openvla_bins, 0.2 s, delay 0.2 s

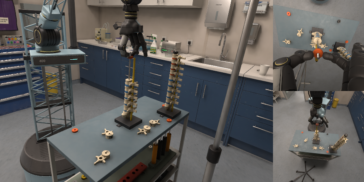R -32 -177 930, -3 92 39, 56 -30 77, 24, tips 0 -26 158, 30 109 169, 0 21 160, -30 101 174. Camera 557, 6 -93 -36

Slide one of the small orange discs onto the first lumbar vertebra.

127 136 131 120 132 117 14 128 128 128 128 128 128 128 128 128 128 128 128
